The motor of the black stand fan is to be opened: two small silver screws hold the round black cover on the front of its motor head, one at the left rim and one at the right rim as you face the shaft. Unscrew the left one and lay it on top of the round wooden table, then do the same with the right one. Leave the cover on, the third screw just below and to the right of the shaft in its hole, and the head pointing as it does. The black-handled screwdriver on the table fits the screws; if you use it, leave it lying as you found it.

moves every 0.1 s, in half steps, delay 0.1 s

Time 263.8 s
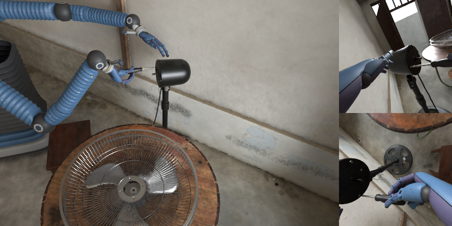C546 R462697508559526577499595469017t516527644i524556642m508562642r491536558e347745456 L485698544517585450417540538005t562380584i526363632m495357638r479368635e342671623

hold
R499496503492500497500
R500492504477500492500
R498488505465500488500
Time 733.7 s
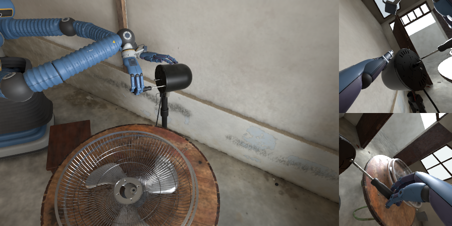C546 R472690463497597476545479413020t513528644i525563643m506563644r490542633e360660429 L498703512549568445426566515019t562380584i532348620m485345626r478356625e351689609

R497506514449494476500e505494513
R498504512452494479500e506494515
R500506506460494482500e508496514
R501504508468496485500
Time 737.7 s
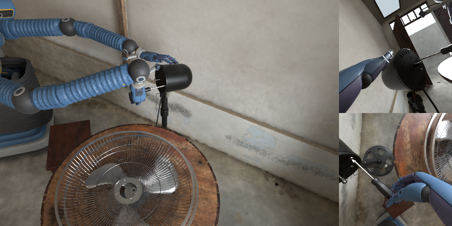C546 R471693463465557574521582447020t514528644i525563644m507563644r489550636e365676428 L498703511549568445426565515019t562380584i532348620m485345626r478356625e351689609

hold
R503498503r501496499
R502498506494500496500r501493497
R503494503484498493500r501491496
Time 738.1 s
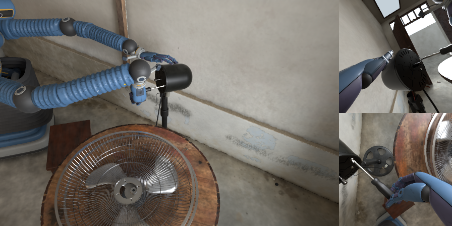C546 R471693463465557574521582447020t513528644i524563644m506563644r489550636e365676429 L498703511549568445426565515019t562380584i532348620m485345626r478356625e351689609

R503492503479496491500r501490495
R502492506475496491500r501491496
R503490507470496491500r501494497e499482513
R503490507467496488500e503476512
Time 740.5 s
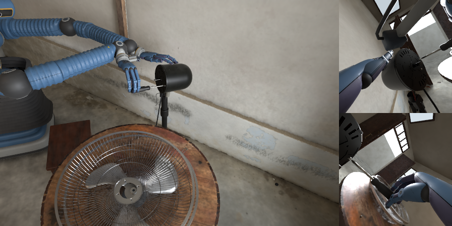C546 R470691463518574435539434436020t514528644i525563644m507563644r489551637e358656429 L498703512549568445426566515019t562380584i532348620m485345626r478356625e351689609

R502490488556508527500e500508496
R505488487578510537500e507520497
R509490481596510543500e511532495
R511498478603510544500e518540501
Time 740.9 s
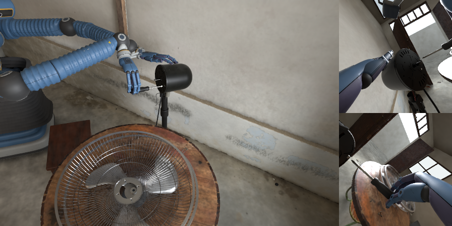C546 R469690462501594467544470415020t514528644i525563644m507563644r489551637e358658427 L498703512549568445426566515018t562380584i532348620m485345626r478356625e351689609

R511504478604510542500e521550504
R508514482602510538500e526558506
R505518487591510532500e523554508
R504518494575510525500
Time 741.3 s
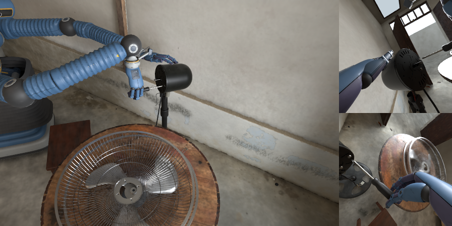C546 R470691462472587541535549420020t514528644i525563644m507563644r489550637e361667426 L498703512549568445426566515019t562380584i532348620m485345626r478356625e351689609

R503510503550508516500
R503506501530504509500
R499500503515502505500
hold
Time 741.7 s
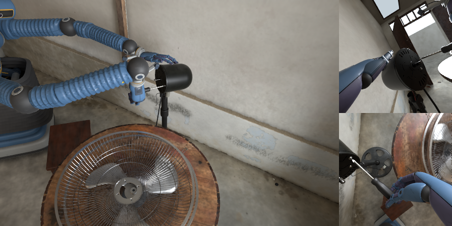C546 R470693463465559573522581445020t514528644i525563644m507563644r489550637e364675427 L499703512549568445426566515019t562380584i531348620m485345626r478356625e351689609

R499500503
hold
hold
hold
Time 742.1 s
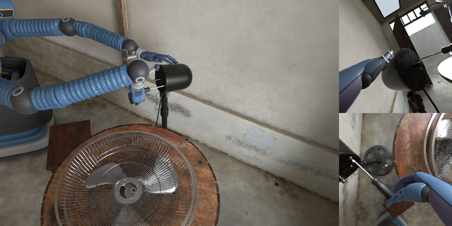C546 R470693463465557574521582447020t514528644i525563644m507563644r489550637e364675427 L498703512549568445426565515019t562380584i532348620m485345626r478356625e351689609

R502500504
R503500503 L482530488
R506500504
R506500504
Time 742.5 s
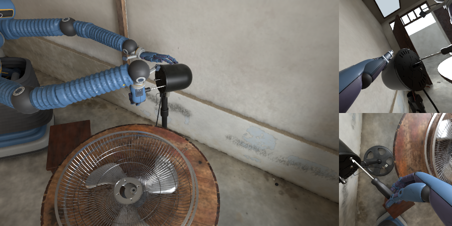C546 R471693463465557574521582447020t514528644i525563644m507563644r489550637e364675427 L498703512549568445426565515019t562380584i532348620m485345626r478356625e351689609

R504500505
R503498503497500499500
R503496503492498497500
R502492504485498495500
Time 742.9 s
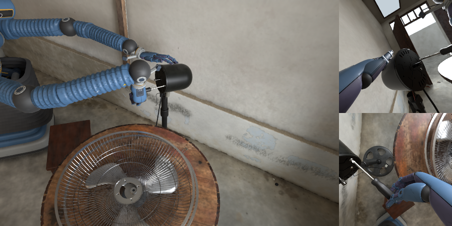C546 R472693463465558573522581446020t513528644i524563643m506563644r489551637e365675429 L498703511549568445426565515019t562380584i532348620m485345626r478356625e351689609

R502492506479498491500r502494497
R504490505475496491500r502490495
R502490506471496488500r502489494
R501490508467496488500r501489494
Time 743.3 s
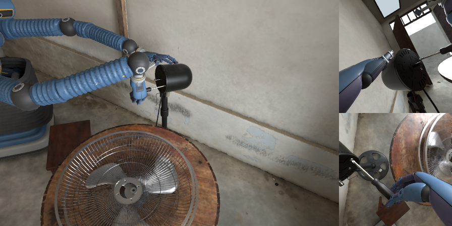C546 R472692463467571562527571435020t513528644i524563643m506563644r490548636e364672429 L498703512549568445426565515019t562380584i532348620m485345626r478356625e351689609

R503490507462494486500r501490494e498474510
R504486509457494485500r500492495
R501486513449494482500
R500490515444494480500
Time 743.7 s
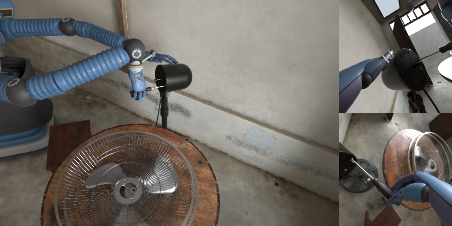C546 R472691462473588539536546419020t514528644i525563643m506563644r490543633e362666429 L498703512549568445426565515018t562380584i531348620m485345626r478356625e351689609

R499488518441494479500r499506503e496472512
R499490518441494477500r499510505e499474513
R497496519439494473500r499512506e498478510
R497500519439494473500r500511505e500484511
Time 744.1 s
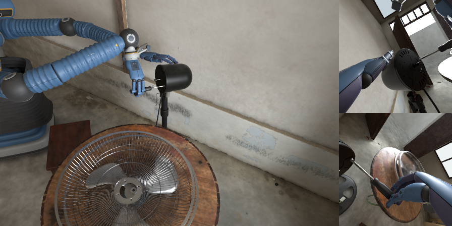C546 R472690463487599497543503410020t513528644i524563644m506563644r489548636e360661429 L498703512549568445426566515018t562380584i532348620m485345626r478356625e351689609

R496500517442492474500r501506503e500486511
R496500517444492475500r502498499e503490512
R496506512449492476500e505492513
R496504512454494478500
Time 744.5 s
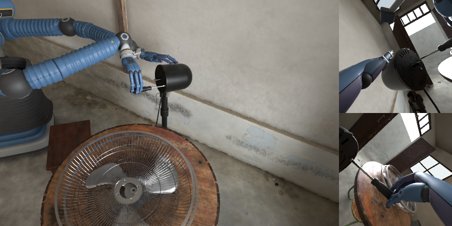C546 R472690463506590457544459420020t513528644i524563643m506563644r490553638e359657430 L498703512549568445426566515018t562380584i531348620m485345626r478356625e351689609

R500504511460494482500
R499506509468494485500e513512510
R495502504481496491500e511522500
R493500499
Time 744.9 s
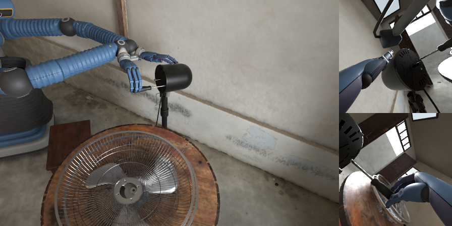C546 R472691463518575436540435435020t514528644i525563643m507563644r490553638e359656431 L498703512549568445426566515018t562380584i531348620m485345626r478356625e351689608

R490498496 L481530486
R487494495503500501500t503526497r500499499
R490494496513502505500 L482530488
R496492495529504514500 L482530488
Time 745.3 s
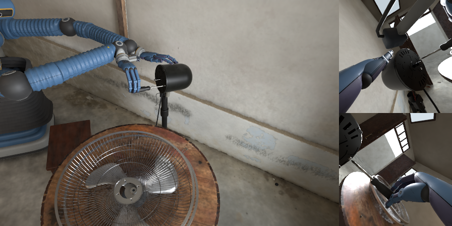C546 R470691463518575436540435435020t514528644i525563643m507563644r490553638e359658429 L498703512549568445426566515019t562380584i532348620m485345626r478356625e351689609

R502490490554508525500
R507488486575510536500e506516500
R509490481591510543500e507516501
R509494479600510543500e512524504
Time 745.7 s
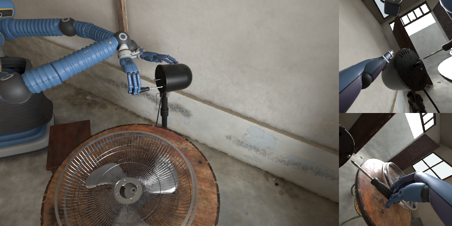C546 R469690462497597474544478413020t514528644i525563643m507563644r490553638e358660427 L498703512549568445426566515019t562380584i532348620m485345626r478356625e351689609

R508504477604510542500e519544503
R508518482604510537500e526554505
R508522488593510531500 L482530488
R507518495575510525500
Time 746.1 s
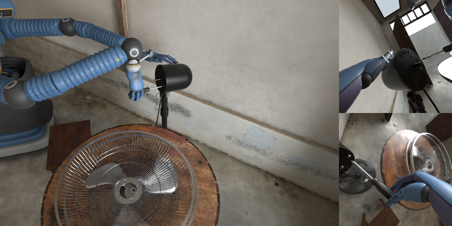C546 R470692462470583547533555423020t514528644i525563643m507563644r490553638e361667426 L498703512549568445426566515019t562380584i532348620m485345626r478356625e351689609

R503510501553508519500
R503506501533504512500
R499502503515502505500
hold
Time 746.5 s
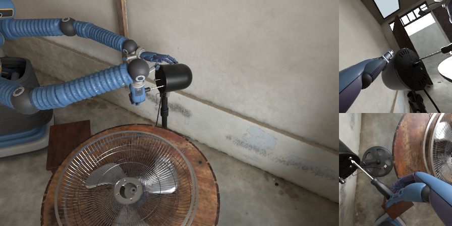C546 R470693463465558574522582446020t514528644i525563643m507563644r490553638e364675427 L499703512549568445426566515019t562380584i531348620m485345626r478356625e351689609

R498498501
hold
hold
hold
R503498501
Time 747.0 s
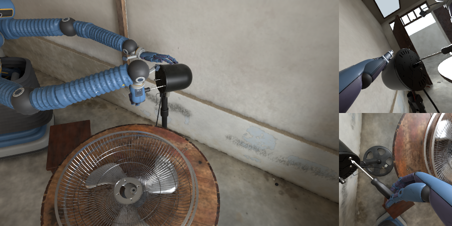C546 R470693463465557574521582447020t514528644i525563643m507563644r490553638e364676427 L498703512549568445426565515019t562380584i532348620m485345626r478356625e351689609

R504498500
R505498502
R505498502
R503498503
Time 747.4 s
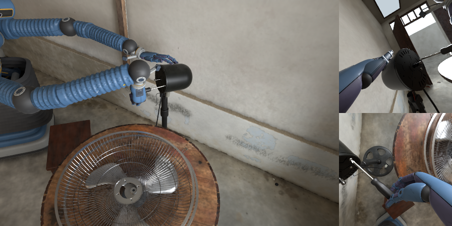C546 R471693463465558574522582447020t514528644i525563643m507563644r490553638e365676428 L498703512549568445426565515019t562380584i532348620m485345626r478356625e351689609

R503498503
R505496502493498499500
R504494505485498495500
R501492508479498491500 L481530486
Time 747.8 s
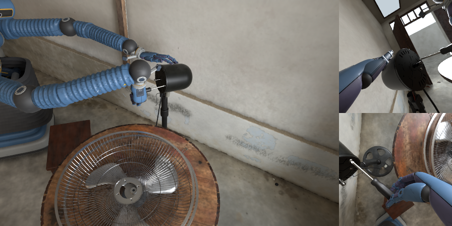C546 R472693462465559573522581445020t513528644i525563643m507563644r490553638e366675430 L498703512549568445426565515019t562380584i532348620m485345626r478356625e351689609

R502494506476496488500e498482505 L481530486
R502492506471496488500
R501488508467496488500
R501488508462494486500
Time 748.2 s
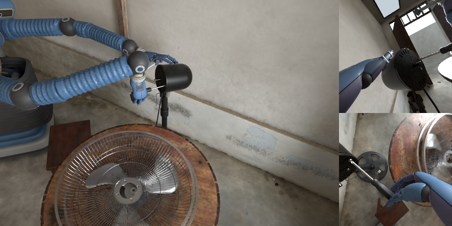C546 R472693462467573560528568433020t513528644i525563643m506563644r490553638e364671429 L498703512549568445426566515019t562380584i531348620m485345626r478356625e351689609

R502488510456494483500
R501486513449494482500
R499486518444494480500e496472510 L482530488
R498488520441494479500e496470512
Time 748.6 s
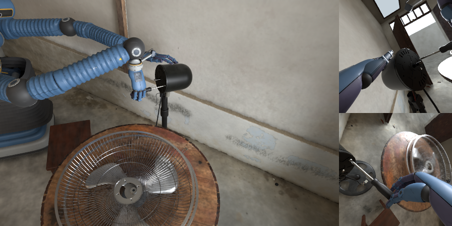C546 R472691462474591533537541417020t513528644i525563643m506563644r490553638e362666429 L498703512549568445426566515019t562380584i531348620m485345626r477356625e351689609

R498490520441494477500e496476510
R497494519440492475500e497480508
R496502517441492472500e498486505
R496504517444492473500e499488507
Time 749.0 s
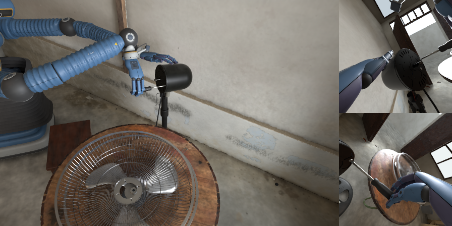C546 R472690463489599491543497410020t513528644i525563643m506563644r490553638e360660429 L498703512549568445426565515019t562380584i532348620m485345626r478356625e351689609

R495506515444492475500e505494511
R497502514447492476500e506492515
R497504514452494479500e506494515
R498504512460494482500e509496516
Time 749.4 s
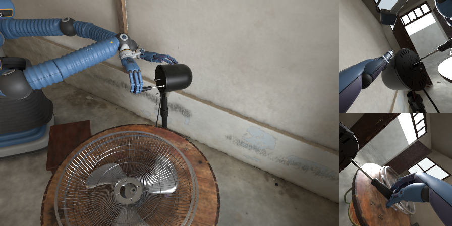C546 R472690463508588453543455422020t513528644i525563643m506563644r490553638e359657430 L498703512549568445426565515019t562380584i532348620m485345626r478356625e351689609

R499504509468494485500e510502513
R495504504481496491500e507506506
R491502499e505516496
R490498496 L481530486
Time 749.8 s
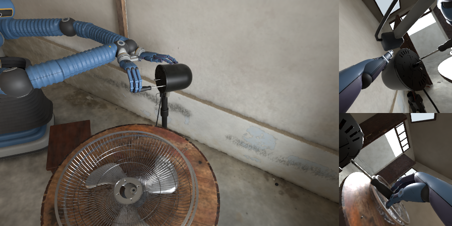C546 R472691463518574435539434436020t513528644i525563643m507563644r490553638e359656431 L498703512549568445426565515019t562380584i532348620m485345626r478356625e351689609

R489496494503500501500
R491492495514502507500 L482530488
R495492493529504514500
R502490490556508527500e505516496
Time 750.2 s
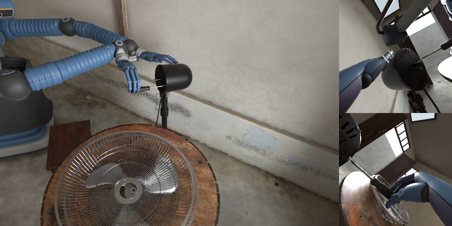C546 R470690462517576438541437434020t514528644i525563643m507563644r490553638e358657428 L498703512549568445426566515019t562380584i532348620m485345626r478356625e351689609

R507488484578510537500e507520497
R509490479596510543500e513526499
R510500477603510544500e516536502 L481530486
R511506478604510542500e523544508
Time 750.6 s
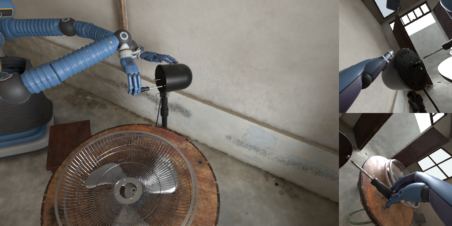C546 R469690462492599485544490411020t514528644i525563643m507563644r490553638e358661426 L498703512549568445426565515018t562380584i532348620m485345626r478356625e351689608

R509512481602510538500e523552510
R507516486591510532500
R504518494575510525500
R503512503550508516500
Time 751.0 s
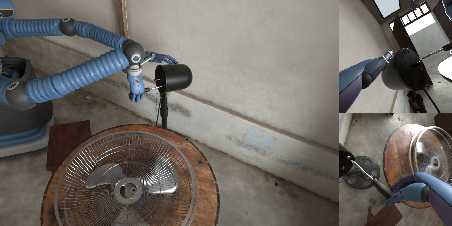C546 R470692461468578554530563428020t514528644i525563643m507563644r490553638e362670427 L499703512549568445426566515019t562380584i532348620m485345626r478356625e351689609

R503506501530504509500 L480528489
R499498503513502505500
hold
R499498503500500500500
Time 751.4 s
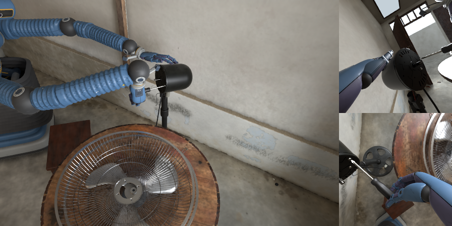C546 R471693462465557574521582447020t514528644i525563643m507563644r490553638e364676427 L499703512549568445426566515019t562380584i532348620m485345626r477356625e351689609

L481530486m495515508
hold
hold
R498498501
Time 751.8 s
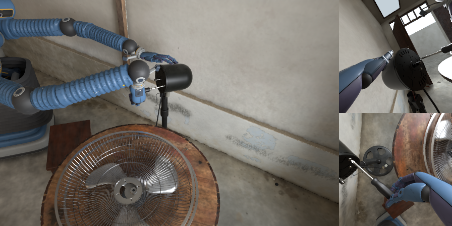C546 R471693462465557574521582447020t514528644i525563643m507563644r490553638e364676427 L499703512549568445426565515019t562380584i532347620m485345626r477357625e351689609

Lm494514508
hold
R497498499
hold
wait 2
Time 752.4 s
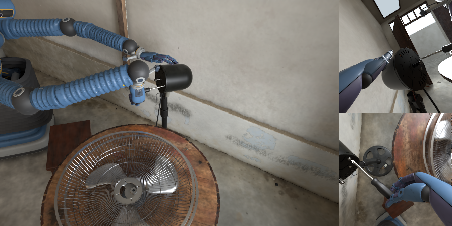C546 R470693462465557574521582447020t514528644i525563643m507563644r490553638e364676427 L499703512549568445426566515019t562380584i532347619m484345626r477357625e351689609

R501496502
R502496504
R504498505
R504500505
R504500505
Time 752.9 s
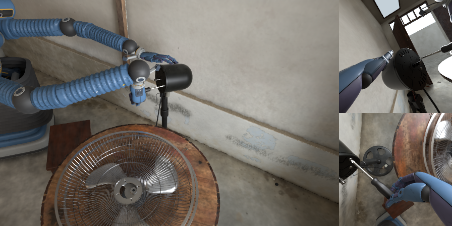C546 R471692462465557574521582447020t514528644i525563643m507563644r490553638e365676428 L499703512549568445426566515019t562380584i532347619m484345626r477357625e351689609

R503500503499500498500
R502496504492500497500
R502492504485498495500
R502490504480496493500
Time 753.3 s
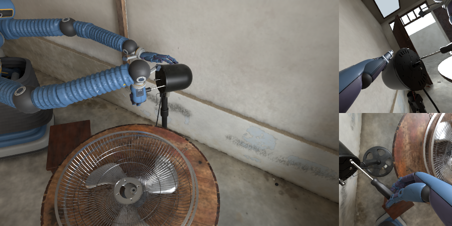C546 R471693462465559573522581445020t513528644i525563643m507563644r490553638e365675429 L499703512549568445426566515019t562380584i532347619m484345626r477357625e351689609

R502492504475496491500 Lm495514507
R500492506469496489500e501482508
R500490506467496488500e497474508
R500486506462494486500
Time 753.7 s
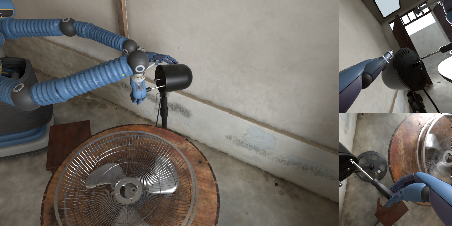C546 R472692462467573560528568432020t513528644i525563643m507563644r490553638e364672429 L499703512549568445426565515019t562380584i532347619m484345626r477357625e351689609

R501490508456494483500
R498488512451494481500
R497488514446494479500
R498488516441494479500
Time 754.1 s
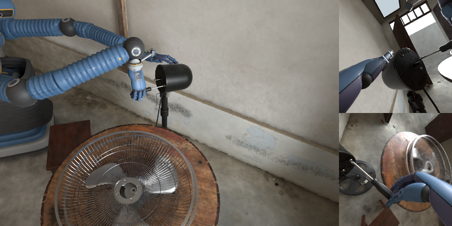C546 R472691462474591534537541417020t513528644i525563643m507563644r490553638e362666429 L498703512549568445426565515019t562380584i532347619m484345626r477357625e351689609

R497490519439494478500e496476510
R495496519439494473500e497476508
R494500518441492472500e495482504
R495504515442492474500e501490508
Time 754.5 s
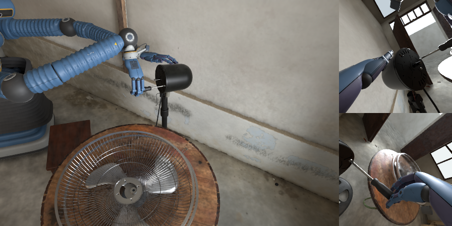C546 R472690462490599491544497410020t513528644i525563643m507563644r490553638e360660429 L498703512549568445426565515019t562380584i532347619m484345626r477357626e351689608

R495504515444494475500e505492513
R495506515449494476500e505494513
R496506512452494479500e505496513
R497506508460494482500e507498512
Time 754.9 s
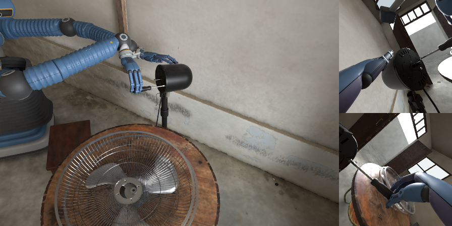C546 R472690463508588453543455422020t513528644i525563643m507563644r490553638e359657429 L498703512549568445426565515019t562380584i532347619m484345626r477357625e351689608

R497504508468496485500
R493504505481498491500
R489502500
R487498495
